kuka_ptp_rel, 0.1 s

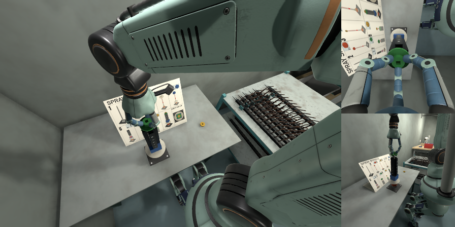R joints -34 -12 115 -7 68 -114, 272 169 365, 1 -1 -100, -87 50 -1, 24, tips 0 -20 146, 18 10 146, -16 9 147. Torso joints 192. Base. Camera 42 181 729, 51 -23 -83, -41 -91 0

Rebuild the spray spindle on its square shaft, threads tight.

PTP_REL {A1 0.05, A2 0.10, A3 0.28, A4 -0.01, A5 -0.38, A6 0.00}
GRIP(8.6)
